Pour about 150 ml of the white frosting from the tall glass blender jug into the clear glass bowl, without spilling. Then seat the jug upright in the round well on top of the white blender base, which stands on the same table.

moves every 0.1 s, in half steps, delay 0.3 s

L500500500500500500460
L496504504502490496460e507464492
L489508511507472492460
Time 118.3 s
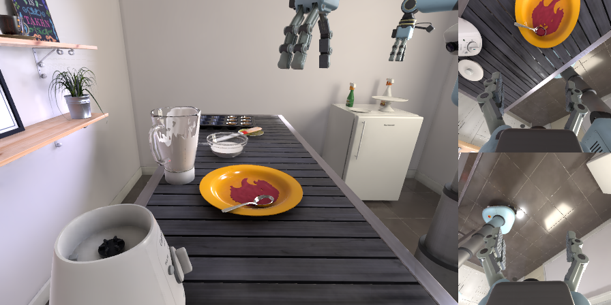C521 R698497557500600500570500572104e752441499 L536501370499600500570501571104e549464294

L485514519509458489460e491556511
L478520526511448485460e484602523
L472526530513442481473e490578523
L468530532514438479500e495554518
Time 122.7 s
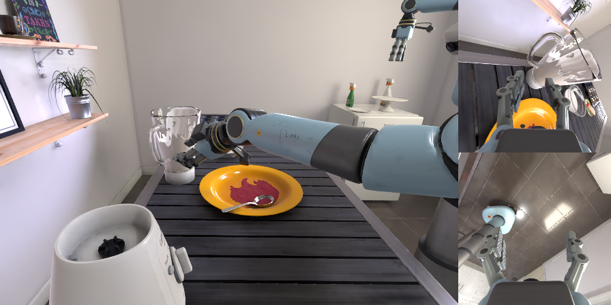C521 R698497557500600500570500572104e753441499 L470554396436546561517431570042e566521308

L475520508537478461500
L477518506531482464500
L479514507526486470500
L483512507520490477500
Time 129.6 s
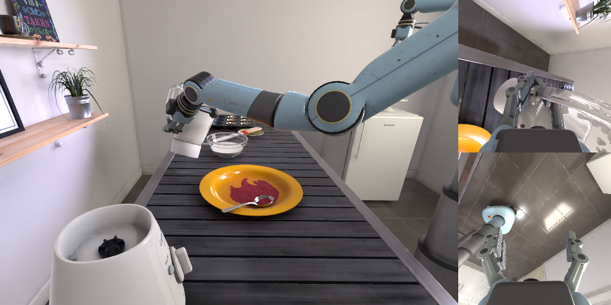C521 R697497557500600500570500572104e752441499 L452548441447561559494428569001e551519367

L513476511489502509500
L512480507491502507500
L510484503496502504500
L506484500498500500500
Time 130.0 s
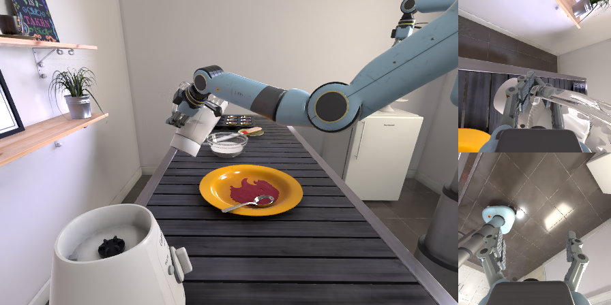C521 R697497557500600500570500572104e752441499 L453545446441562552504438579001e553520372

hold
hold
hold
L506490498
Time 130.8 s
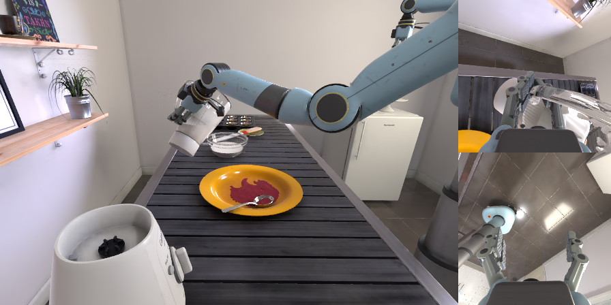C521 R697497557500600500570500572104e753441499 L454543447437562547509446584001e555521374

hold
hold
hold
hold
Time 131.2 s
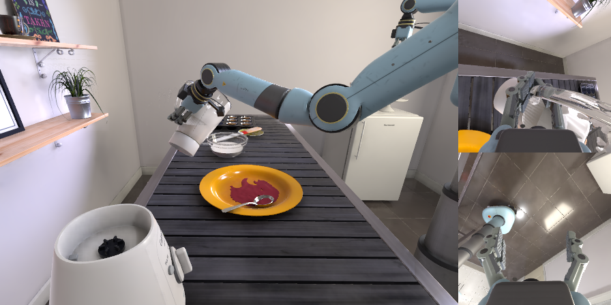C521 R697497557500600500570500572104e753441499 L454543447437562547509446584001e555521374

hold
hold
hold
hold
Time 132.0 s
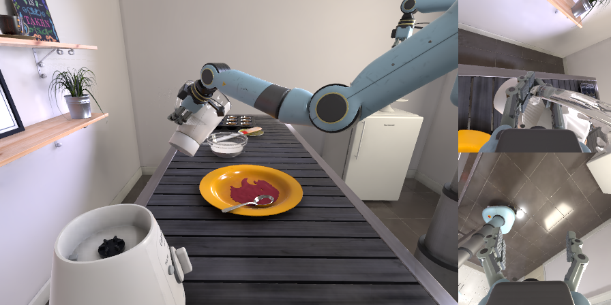C521 R697497557500600500570500572104e753441499 L454543447437562547509446584001e555521374

hold
hold
hold
hold
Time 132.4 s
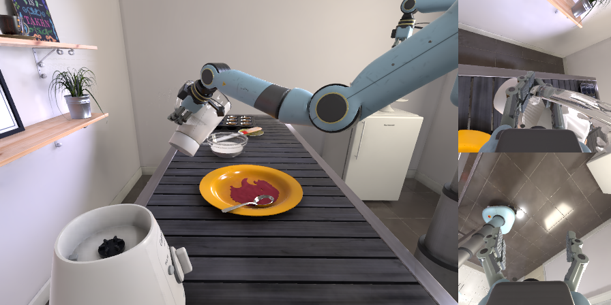C521 R697497557500600500570500572104e753441499 L454543447437562547509446584001e555521374

hold
hold
hold
hold
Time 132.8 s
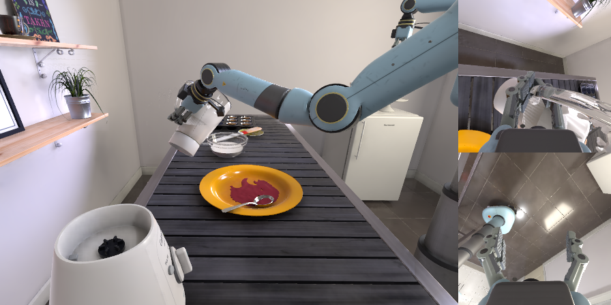C521 R697497557500600500570500572104e753441499 L454543447437562547509446584001e555521374

hold
hold
hold
hold
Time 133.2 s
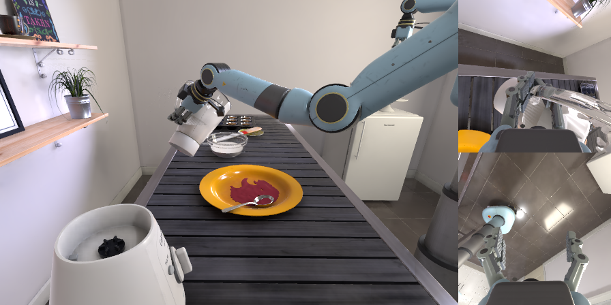C521 R697497557500600500570500572104e753441499 L454543447437562547509446584001e555521374

hold
hold
hold
hold
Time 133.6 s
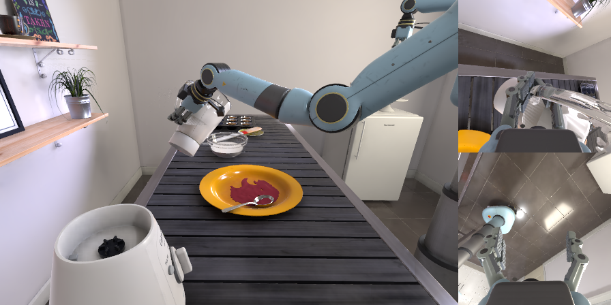C521 R697497557500600500570500572104e753441499 L454543447437562547509446584001e555521374

L506488498500500500500
L506486498494500506500
L510486501487500511500
L512484505483500515500
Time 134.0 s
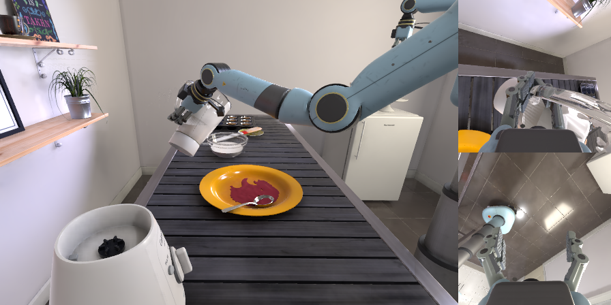C521 R697497557500600500570500572104e753441499 L454543447437562546509447584001e555521375

L514486507483500517500
L515484509483500515500
L519476513481500515500
L519460515481500517500
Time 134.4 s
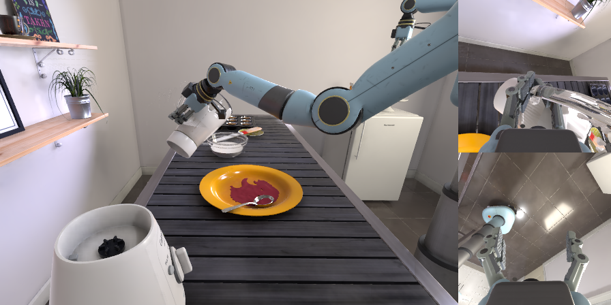C521 R697497557500600500570500572104e753441499 L455542448428559537516462591001e559523379

L519456513487500513500
L517460511491500507500
L512474505
hold
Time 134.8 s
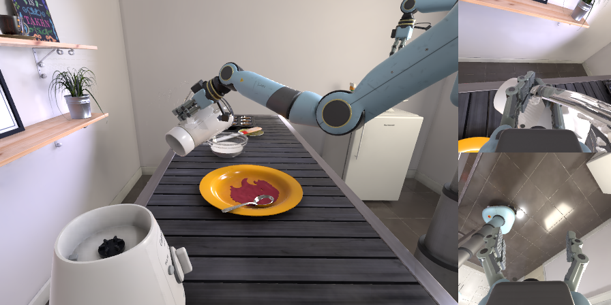C521 R697497557500600500570500572104e752441499 L458538451419552527520481596001e564524384

hold
hold
hold
hold
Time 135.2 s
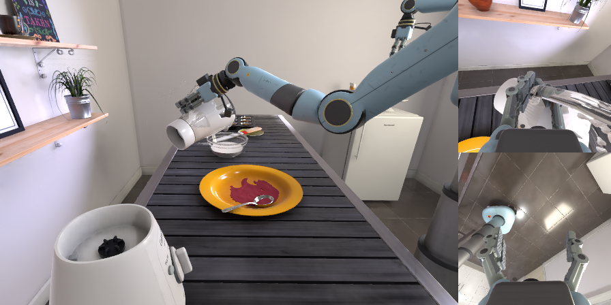C521 R697497557500600500570500572104e753441499 L459535452417551525521485597001e565524386

hold
L504490498
hold
hold
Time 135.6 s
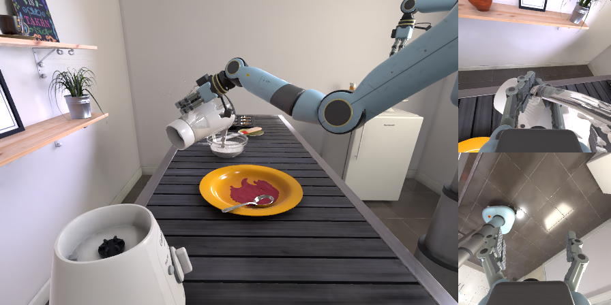C521 R698497557500600500570500572104e753441499 L459535452418551525521485597001e565524386

hold
hold
hold
hold
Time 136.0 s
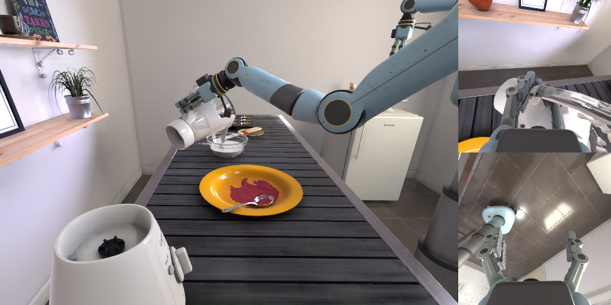C521 R697497557500600500570500572104e753441499 L459535452418551525521485597001e565524386

hold
hold
hold
hold
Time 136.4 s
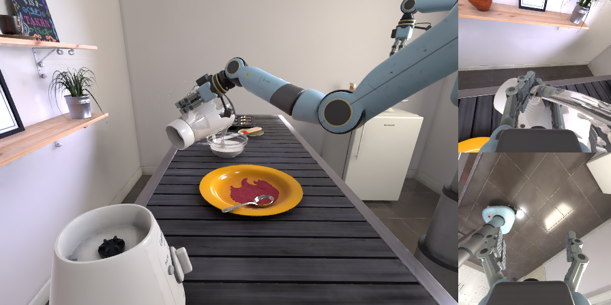C521 R697497557500600500570500572104e753441499 L459535452418551525521485597001e565524386

hold
hold
hold
hold
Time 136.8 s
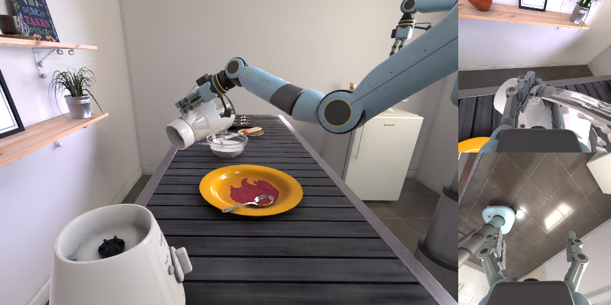C521 R697497557500600500570500572104e753441499 L459535452418551525521485597001e565524386

hold
hold
hold
hold
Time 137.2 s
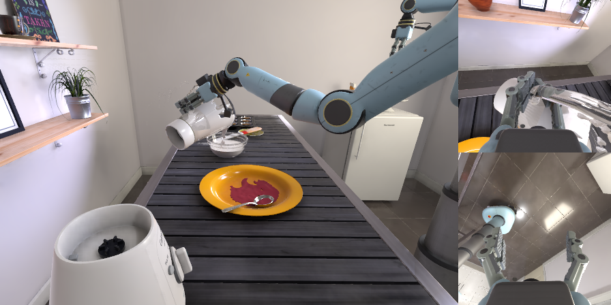C521 R697497557500600500570500572104e753441499 L459535452418551525521485597001e565524386

hold
hold
hold
hold
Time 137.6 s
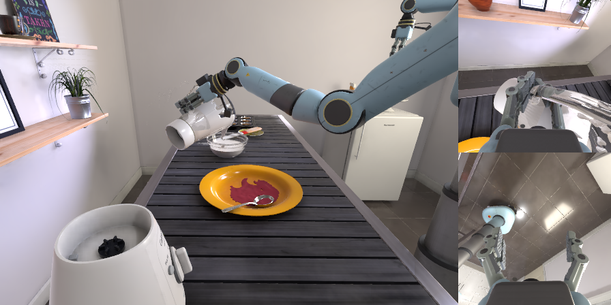C521 R697497557500600500570500572104e753441499 L459535452418551525521485597001e565524386

hold
hold
hold
hold
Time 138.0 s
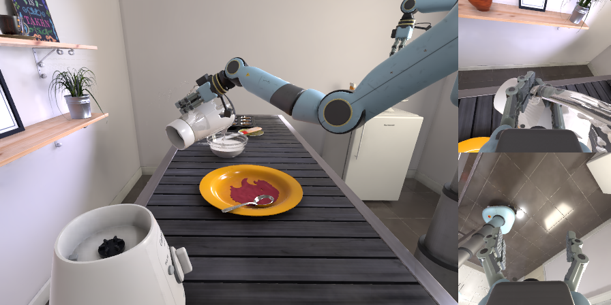C521 R697497557500600500570500572104e753441499 L459535452418551525521485597001e565524386

hold
hold
hold
hold
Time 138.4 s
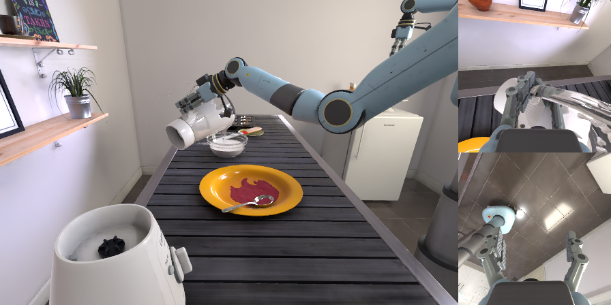C521 R697497557500600500570500572104e753441499 L459535452418551525521485597001e565524386

hold
hold
hold
hold
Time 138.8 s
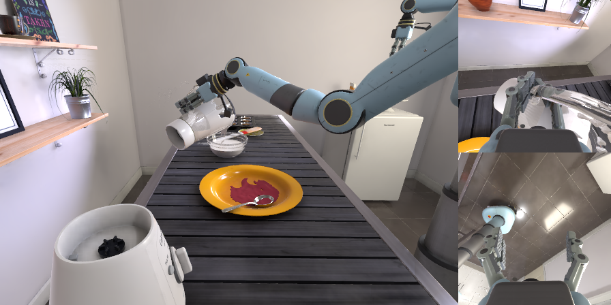C521 R698497557500600500570500572104e753441499 L459535452418551525521485597001e565524386

hold
hold
hold
hold
